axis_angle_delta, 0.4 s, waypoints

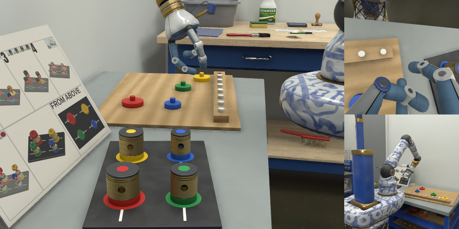R 440 94 158, -49 27 -83, 48 88 0, 31, tips 0 29 102, 18 11 147, -18 10 146. Base. Camera 314 1125 399, 18 -92 -34, -98 -19 0

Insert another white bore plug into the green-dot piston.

position: -1.3 -14.9 -0.9; rotation: -0.76 0.47 -0.45 28.5; gripper: 3.1; thumb: 0.0 0.0 0.0; index: 0.0 0.0 0.0; middle: 0.0 0.0 0.0
base: 0.0 0.0 0.0
